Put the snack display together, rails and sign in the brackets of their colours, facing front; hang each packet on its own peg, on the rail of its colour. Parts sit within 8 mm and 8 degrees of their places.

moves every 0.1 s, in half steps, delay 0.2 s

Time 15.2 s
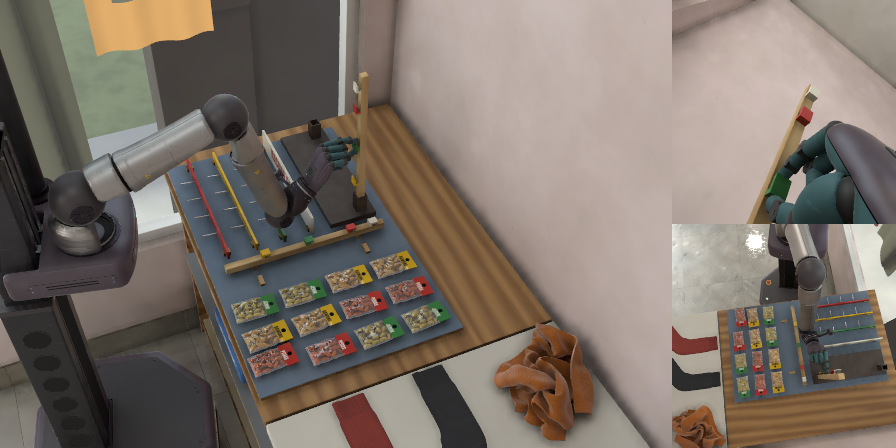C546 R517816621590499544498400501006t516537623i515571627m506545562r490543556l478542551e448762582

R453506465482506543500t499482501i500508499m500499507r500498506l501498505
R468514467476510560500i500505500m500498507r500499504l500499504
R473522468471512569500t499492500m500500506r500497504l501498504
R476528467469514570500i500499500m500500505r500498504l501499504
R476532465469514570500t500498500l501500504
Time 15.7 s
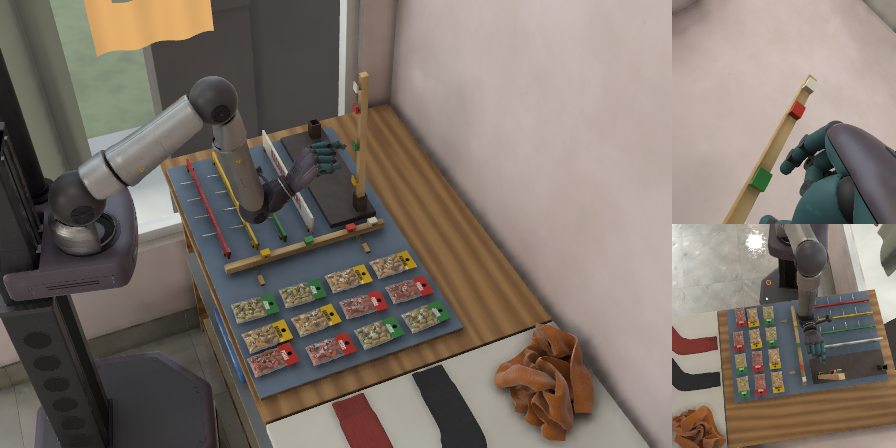C546 R509818614588525539523403511027t515519624i516579626m506543570r490541560l478540555e444749579

R475540462469516570500m500500502
R473548460469514570500r500501502
R469558454471512571500l500500501
R465568445471508571500
R462574440473504571500i499500500
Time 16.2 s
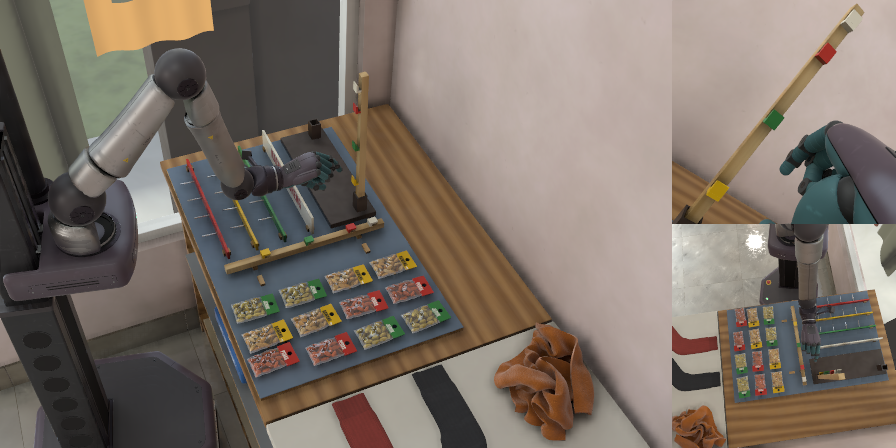C546 R503828606567572520567430525029t515517624i516577626m506543574r490540565l479539559e431728572

R463576438475496572500
R465572443480492569500
R472566449484488566500
R477558461488490555500
R485550471491492541500
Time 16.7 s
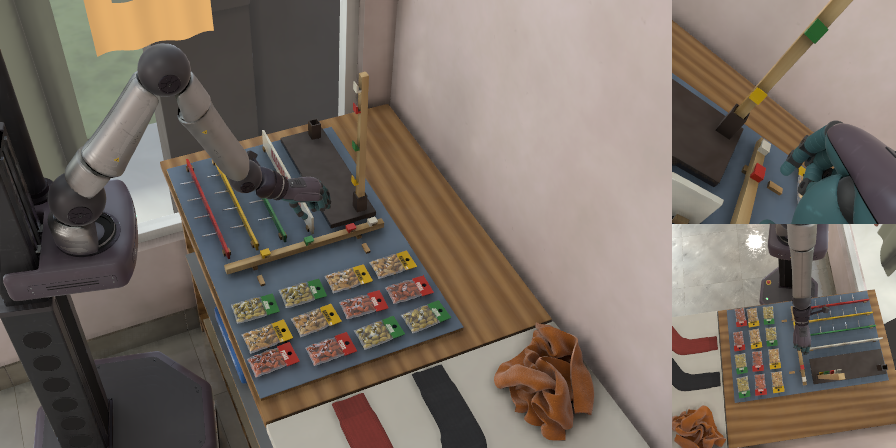C546 R495844594524597505591476534029t515517624i515578626m506543574r490540566l479539560e425721565

R490536483495496526500
R494520490
hold
hold
hold
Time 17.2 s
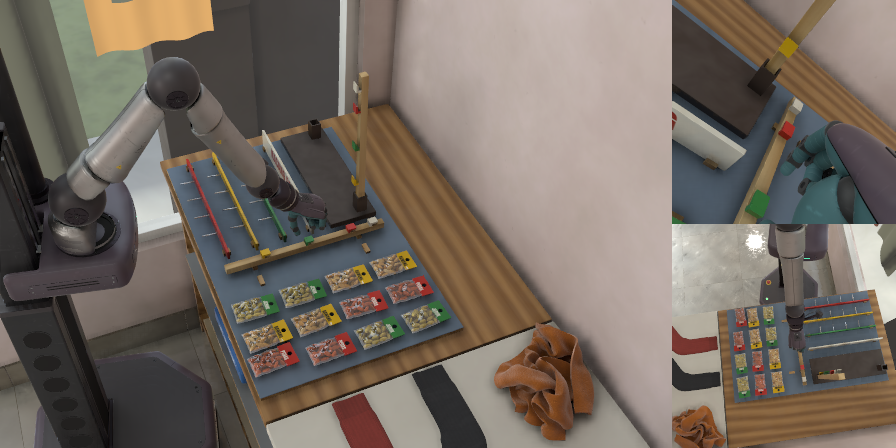C546 R492853590500600500592500538029t515517624i515578626m506543574r490540566l479539560e430724558

R498518501500498500500t500505500i500494500
R498538501
R498552501i500494500
R498552499t500504500i500493500
R498536499i500493500
Rt500504500i500493499
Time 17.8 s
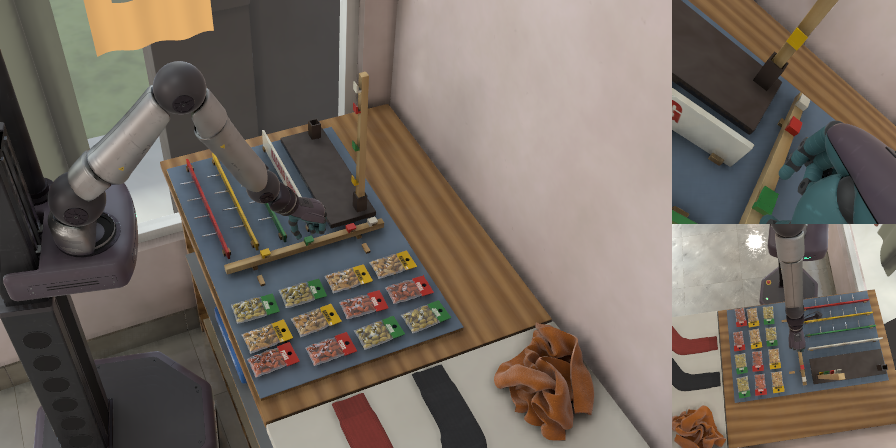C546 R491858590500600500592500539022t515521624i515572626m506543574r490540566l479539560e433727558

Rt500504500i501493500
Rt500504500i501494500
Rt500504500i501495500
Rt500504500i501493500
Rt500501500i500496499
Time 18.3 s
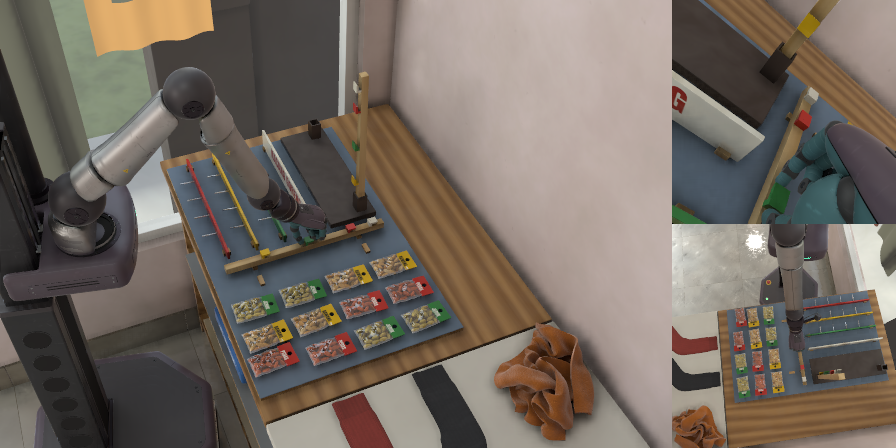C546 R492862590500600500592500539012t515526624i516563626m506543574r490540566l479539560e436730559

Rt500507498i501491497m500500499r500500499l500500499
Rt501513496i502486494m500500497r500500497l501500497
Rt502517495i503484494
Rm500500497r500500497l501501497
Rm500500497r500500497
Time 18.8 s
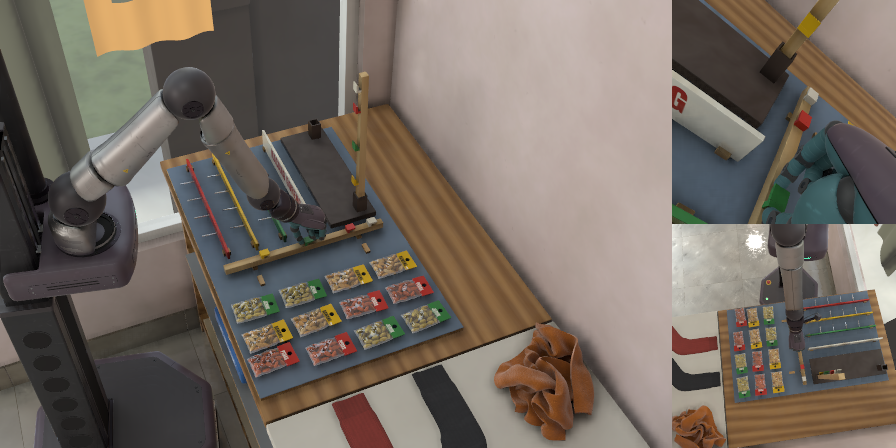C546 R491862590500600500592500539009t515527624i516559625m506544573r490540564l479539558e436730559

R499496498m500500497l500500498
R498492499m500500497r500500497l500500498
R498478499
R498462499m500500497r500501497l500501498
R493440504504504493500
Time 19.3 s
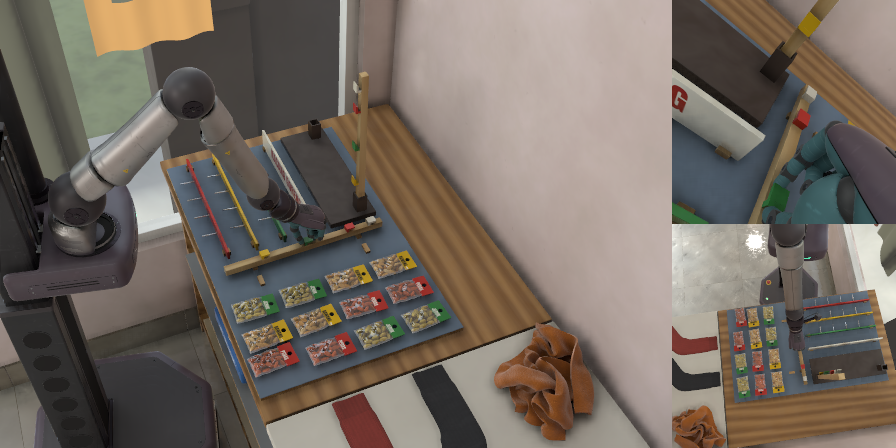C546 R491862590500600500592500539008t516528624i516559625m506544568r490540560l479540555e436730559

R482422512508508486500m500500497l500501498
R469414525514516477500
R460412533518520470500m500501498r500501499
R454418542522524464500
R451424543522526462500
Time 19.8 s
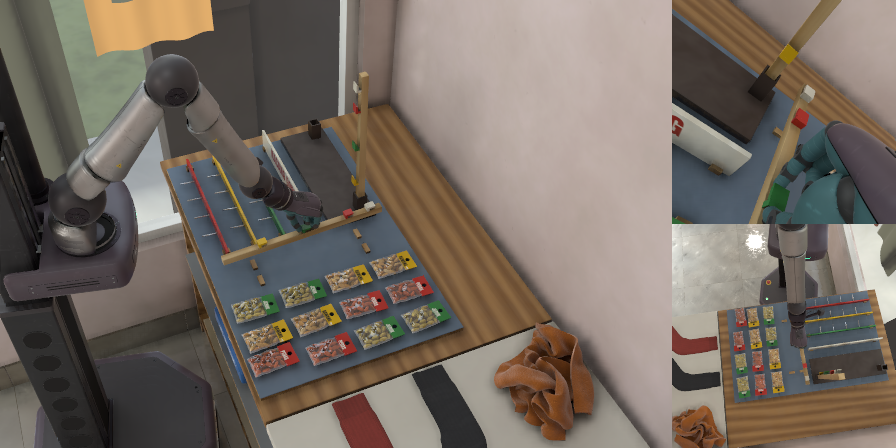C546 R489851592506600504593493536008t515528624i517559625m507544564r490541557l478541552e427722560

R450428547524526463500r499502499
R450430549524526465500
R452432556526526465500
R453432562526524464500
R454434573526522464500
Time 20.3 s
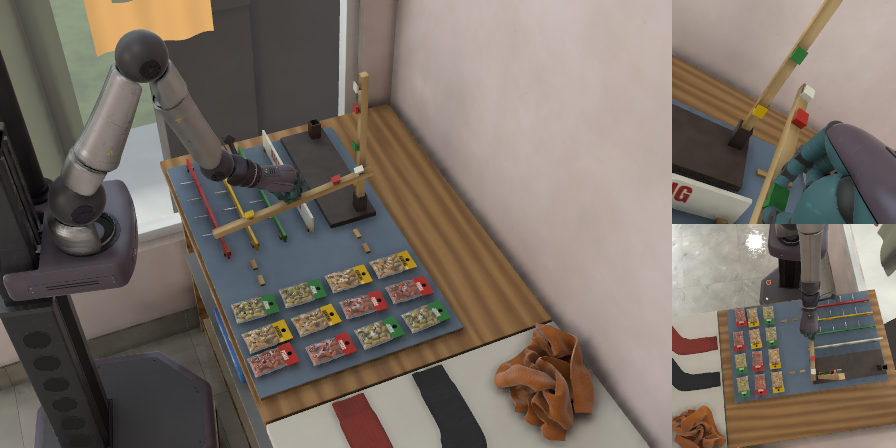C546 R481835602533593516592465515009t515528624i517559625m507545563r490543556l478541551e414715568

R460432582525520461500
R464432596525516459500
R472432606524512457500
R481434617520506456500
R490438624516502455500
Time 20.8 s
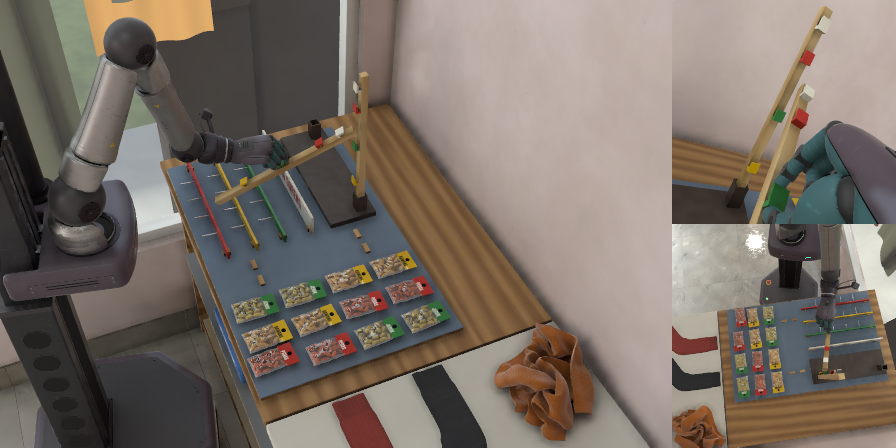C546 R473820618559577525580441493009t515528624i517559625m507545563r490543556l478541551e407715579

R501444629512498454500
R509448631508496455500
R517452631504492453500
R523456632500490452500
R529462632496490451500
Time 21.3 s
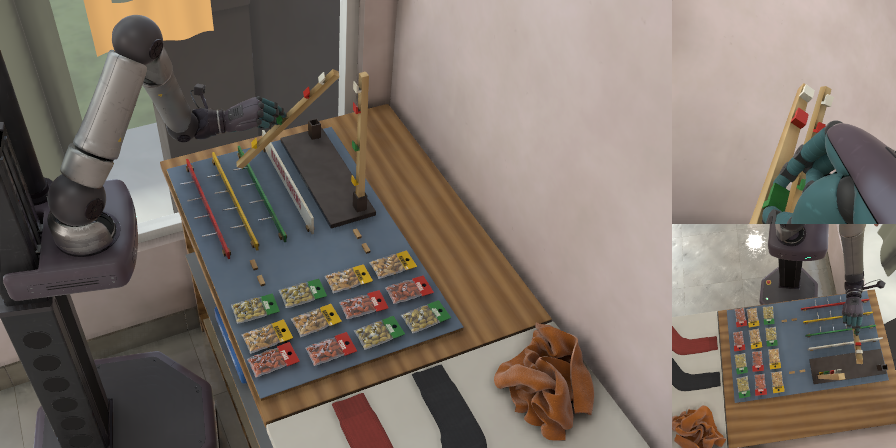C546 R473807644580552531558420484009t515528624i517559625m507545563r490543556l478541551e407724595

R533466633492490452500
R537470632490490452500t503517496
R540476629488490451500
R542484621488492453500
R540494608487492457500
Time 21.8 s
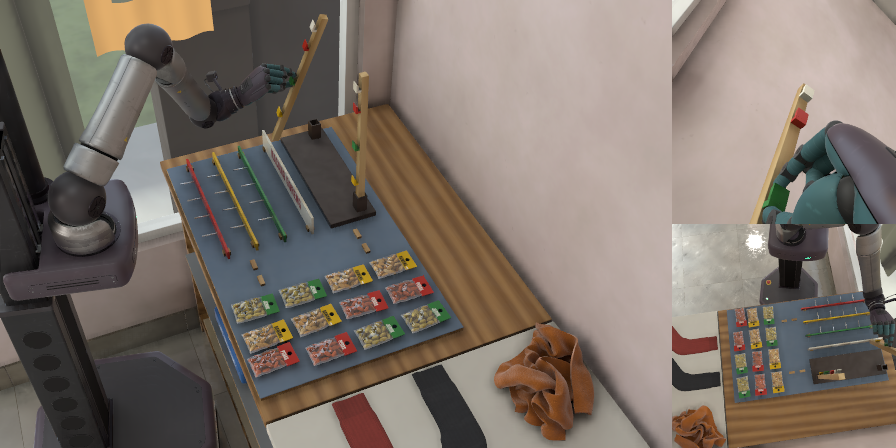C546 R479798672590524535529405489009t515528624i517559625m507545563r490543556l478541551e408739610

R532504583488494468500
R521512555490496477500
R511510528
R506506510
hold
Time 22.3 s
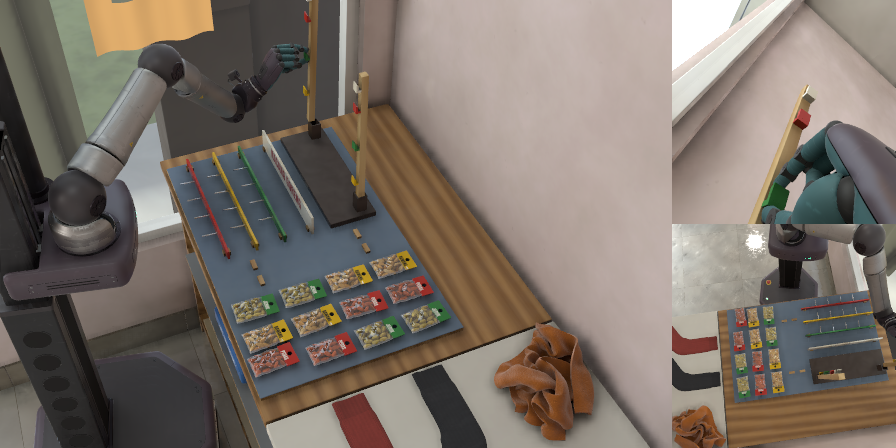C546 R487797694592502538503400498009t516528625i516559625m507545563r490543556l478541551e409758621

hold
hold
hold
hold
R497504495500496500500
R495510495500494500500
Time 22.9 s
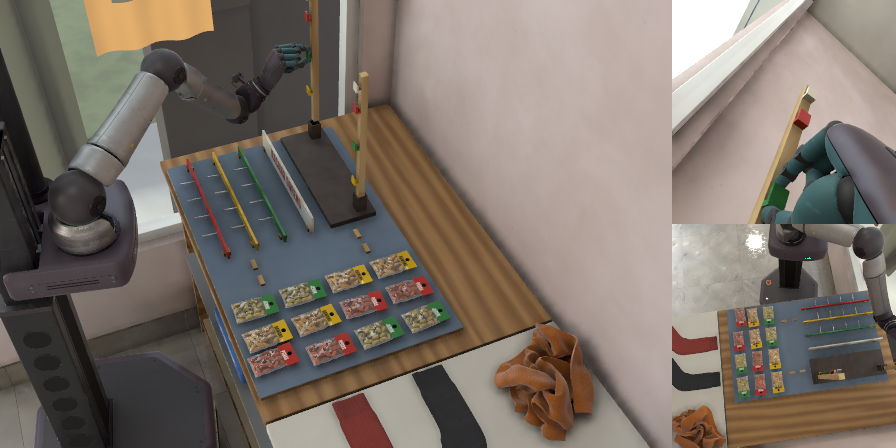C546 R488798695592500539500400500009t516528625i516559625m507545563r490543556l478541551e410761621

R495512495500494500500
R497512497
R497512497
R499512498
R497508497
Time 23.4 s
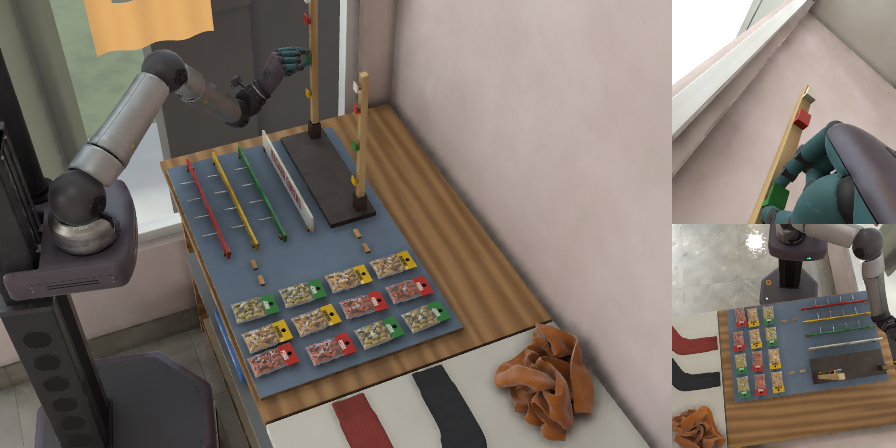C546 R487800695591500541501400500009t516528625i516559625m507545563r490543556l478541551e410762622

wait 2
R499498498
R499498498
hold
R499506498
R499518498
R499532498
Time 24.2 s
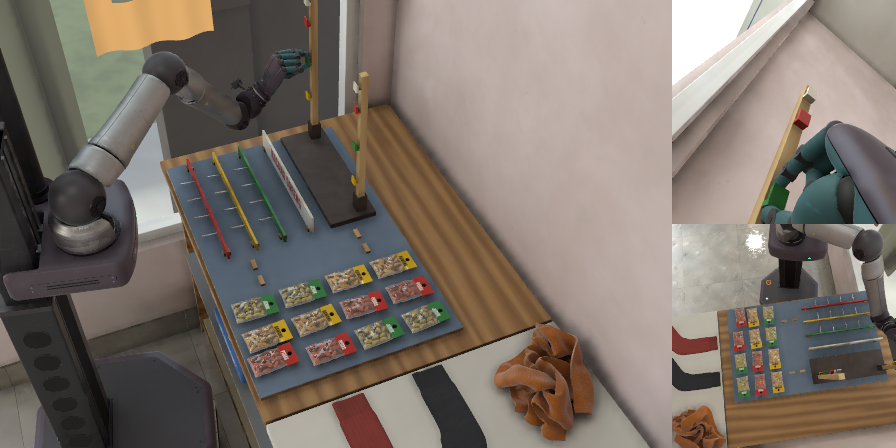C546 R487802695591500541501400500009t516528625i516559625m507545563r490543556l478541551e410763622

R499544498500498500500
R501550498t501512496
R501556498
R501552498
R499550498
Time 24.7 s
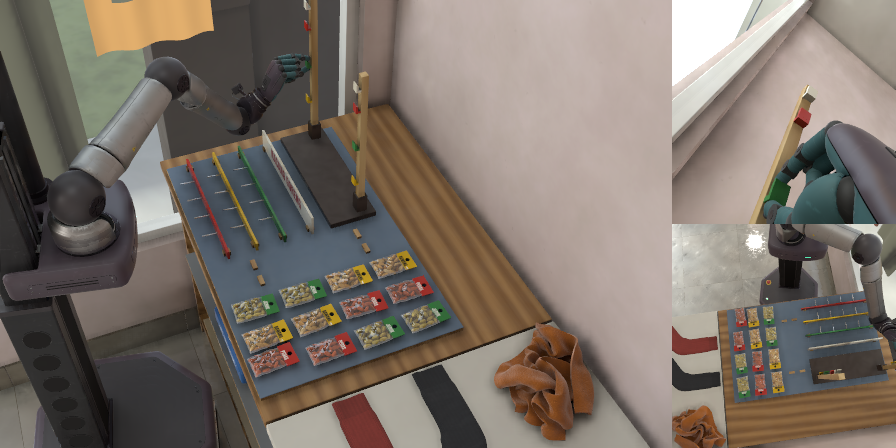C546 R487807695591499542500400499006t516533624i516564626m507545563r490543556l478541551e411768623

R499540498
R499528498
hold
hold
Rt501508497
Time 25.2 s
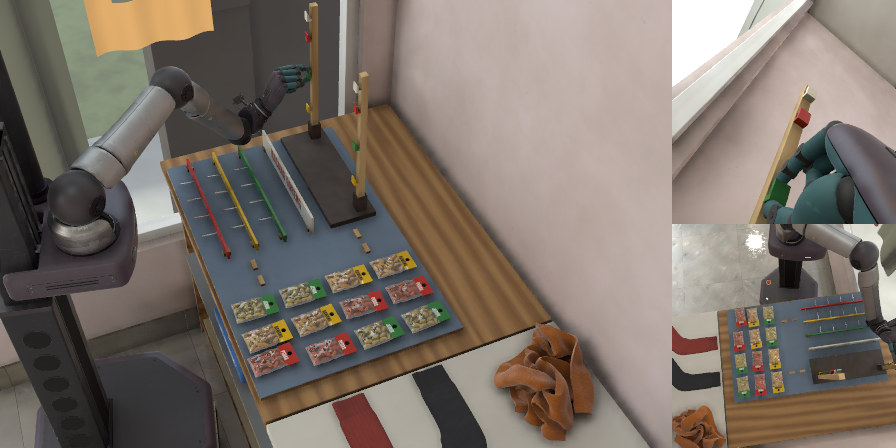C546 R487815695591499542499400499006t516533624i516564626m507545563r490543556l478541551e412775624

hold
R497508497t501506498i502484495
R486500492t500502500i500494499
R469494484t500499500i500501500
R443490472t500496500i500502499
R423492463t500495500i500504499
R423492463t500485501i500514499m500499505r500498504l500499502
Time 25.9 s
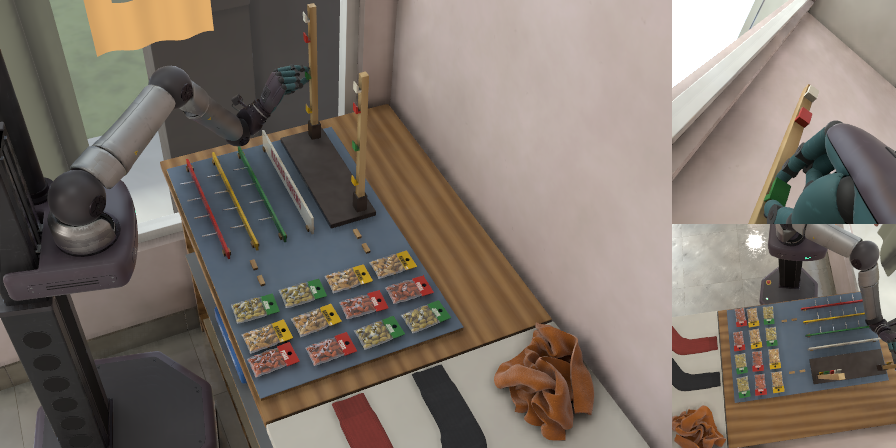C546 R486815695591500542500400499008t516533623i516567627m507545563r490543556l478541551e412774624

R436496469t499487501i499511500m500499506r500499504l501498506
R460498481m500500506r500498507
Rt499496500i499500499m500500506r500500504l500500503
R491498496m500500505r500501503l500500502
Ri500499500r500500502l500500502
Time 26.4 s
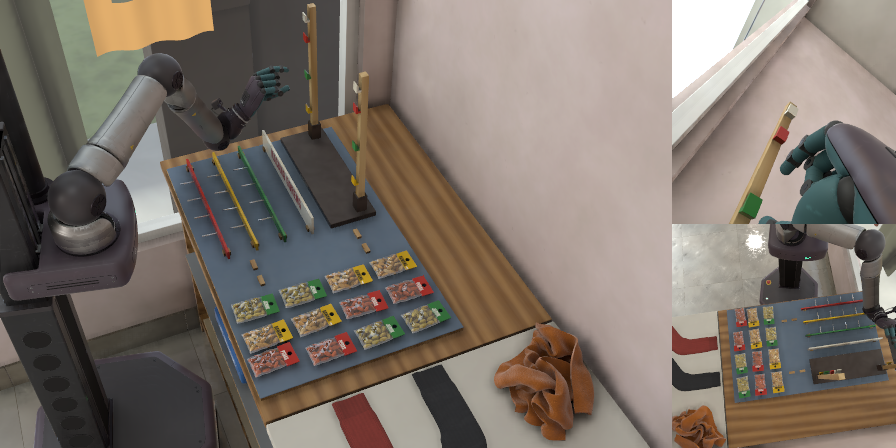C546 R473814689591500542500400500028t515518624i515578626m507544569r490541561l479539556e407766624

Rm500500502r500500502
hold
Rt500499500i501501500
Rt500493501i502509501m499501511
Rt500483502i504519501m498514535r500499501
Rt500476499i506521499m499537546
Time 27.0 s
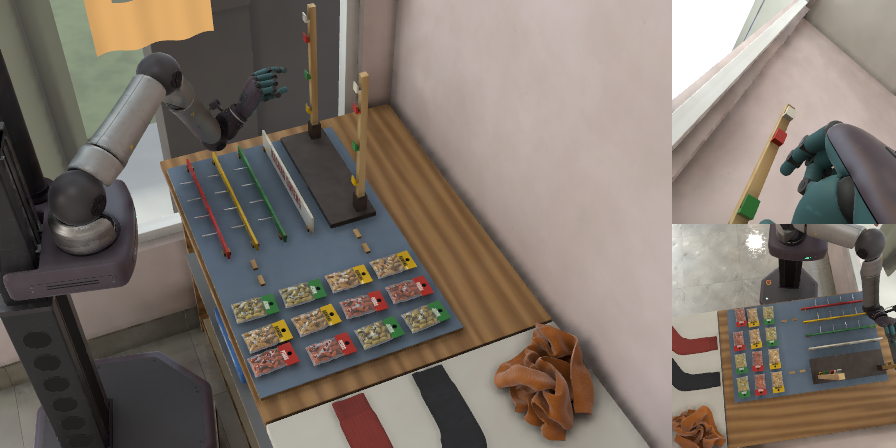C546 R472814688591500542500400500030t515516624i515578626m506544575r490541565l478539559e406766624

Rt500479497i506518497m501557535
Ri505510498m502547515
Rm501526502
Ri501501500m500509500
Rm500503500
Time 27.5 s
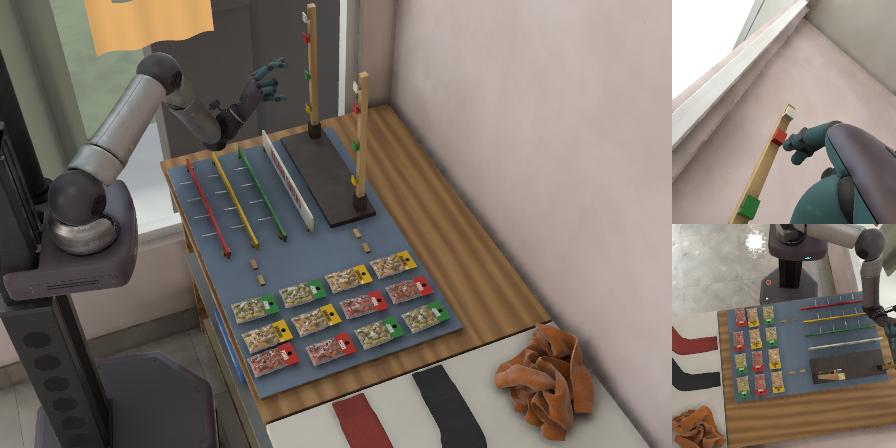C546 R472814688591500542500400500096t515488623i523606624m506601626r490540566l478539559e406766624

hold
R494500492499500502500t500517501i500488501m500489499
R484504481496496507500
R474512464490492520500t500514501i500488500m500489500
R469520446481484534500t500513500i500489500m500487500
R465532429473480549500t500514500i500488500m500488500
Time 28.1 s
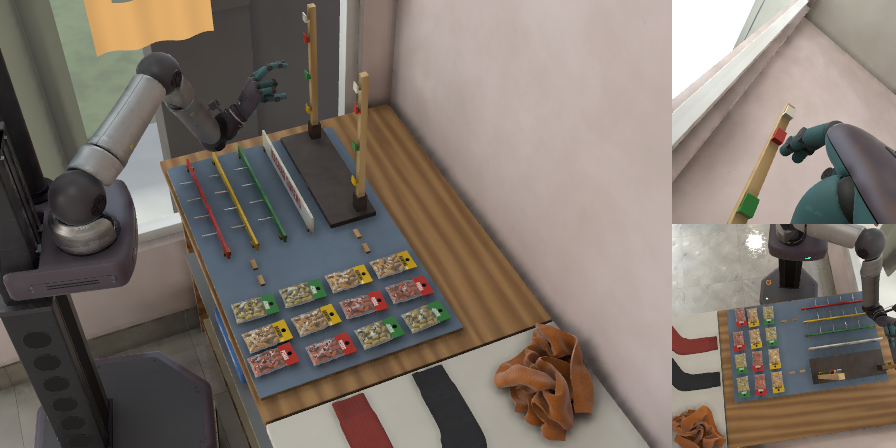C546 R471815688590501543501400500080t515501624i524595626m506597625r490540566l478539559e406765624

R464540416468478560500t500513500i500488500m500488500
R463548407466480567500t500510500i500489500m500488500
R457554404463482571500t500502500i500494500m500489500
R454560399463486571500t500502500i500495500m500495500e499398419
R451562398463492571500i500498500
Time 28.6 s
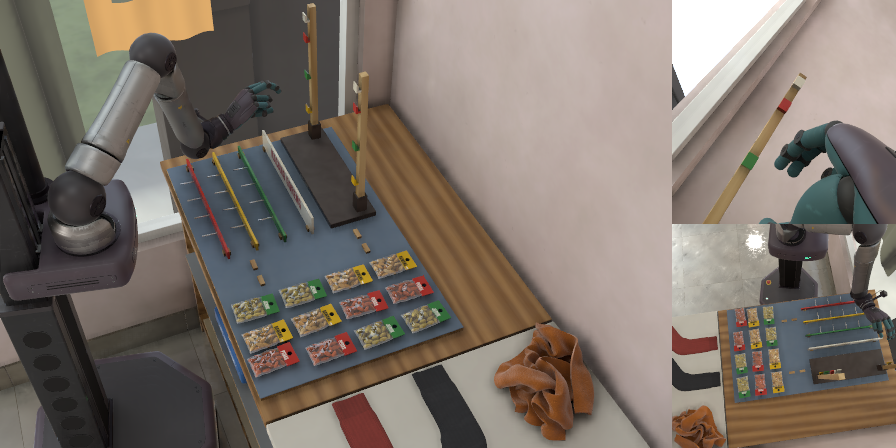C546 R464823674578538550533408520044t515519625i524577626m506578625r490540566l478539559e407745615

R448564399463500569500t501511498i499494499m500496499r500500499l501500499
R446566401461508568500t500504499i500497499m500497499r501500500l501500500
R445568403460514566500t501511498i500493499m500493499r500500498l501500499
R447570405458518565500t499496501i501501501m500501501r500500501l500500501
R449570412459520561500
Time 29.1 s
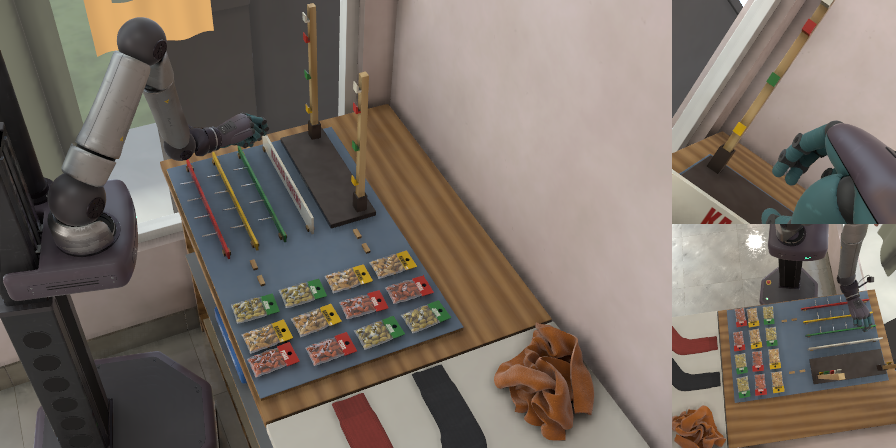C546 R453838654545581537570442542029t515527623i523570625m506570624r490540565l479539559e407727599

R455570422460520558500
R465564439467516547500t500497500
R476554458474512535500
R484540475484508521500
hold
